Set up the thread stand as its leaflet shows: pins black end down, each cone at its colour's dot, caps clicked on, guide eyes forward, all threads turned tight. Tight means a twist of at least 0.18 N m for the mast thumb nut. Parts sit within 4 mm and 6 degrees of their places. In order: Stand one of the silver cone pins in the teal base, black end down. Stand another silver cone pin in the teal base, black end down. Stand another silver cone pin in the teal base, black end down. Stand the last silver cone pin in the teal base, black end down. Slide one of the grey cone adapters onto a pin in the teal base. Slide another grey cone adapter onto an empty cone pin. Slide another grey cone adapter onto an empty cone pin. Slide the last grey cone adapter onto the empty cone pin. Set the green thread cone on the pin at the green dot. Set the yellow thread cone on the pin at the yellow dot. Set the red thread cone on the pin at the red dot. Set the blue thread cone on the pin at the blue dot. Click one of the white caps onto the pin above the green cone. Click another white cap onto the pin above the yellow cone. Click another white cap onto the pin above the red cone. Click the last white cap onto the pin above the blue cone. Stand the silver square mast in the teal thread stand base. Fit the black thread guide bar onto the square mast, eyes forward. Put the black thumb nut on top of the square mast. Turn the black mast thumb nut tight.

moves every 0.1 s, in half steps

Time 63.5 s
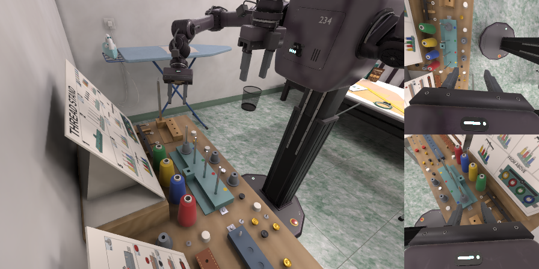C537 R481588414501574433400500498043e518528526 L539548385500600500588500547060e595464336

L504538476507502504500
L504558464513504505500
L504572456517506508500
L505580454520508511500e532560434
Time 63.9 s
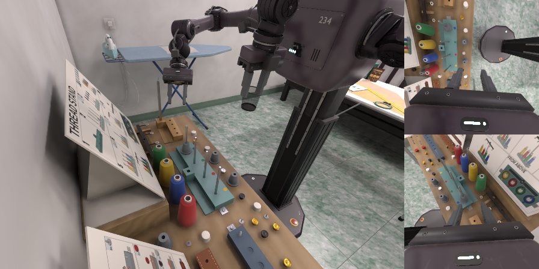C537 R481588414501574433400500498043e518528525 L539561378496600509590499544043e599473325

L505582454524508512500e542564436
L505582454526510512500e545572439
L503584453527510515500e547574448
L502584455530510513500e546576455
